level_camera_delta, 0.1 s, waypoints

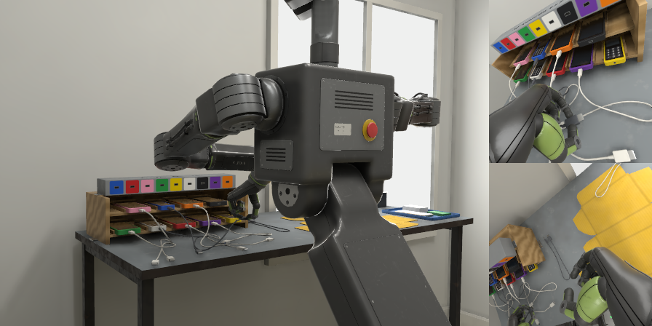R 254 37 1674, -72 42 -56, -5 77 64, 8, tips 17 31 107, 18 64 108, 7 43 74, -10 40 66, -22 39 59. L 0 240 1414, 5 99 14, 91 2 -42, 5, tips 18 -32 107, 19 -58 110, 6 -45 63, -10 -43 57, -22 -42 51. Base. Camera 303, 0 5 100, 100 -1 0

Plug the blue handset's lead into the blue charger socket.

R500500500500500500501t500499500i500500500m500500500r500500500l500500500 L418471476500467502495t501482488i504523482m500501500r500499499l501501500 B500500500
